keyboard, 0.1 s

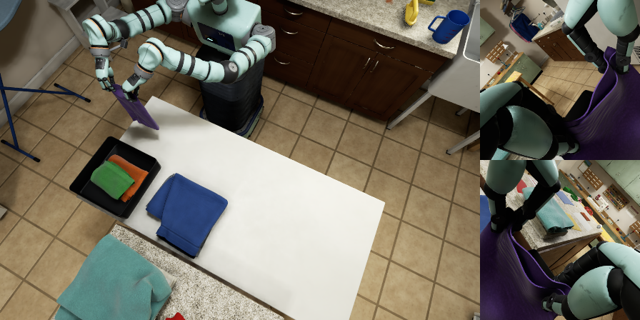R -472 854 634, 5 98 -19, -11 -18 -98, 0, tips 13 33 104, 18 43 105, 3 40 106. L -388 853 591, -18 98 -7, 71 18 68, 0, tips 13 -31 106, 18 -41 105, 3 -38 105. Base. Camera 2014, 1 93 37, 100 -1 0

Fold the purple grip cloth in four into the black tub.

R> a1 f1 s2 L> a1 f1 s2 B 18 0 0.0
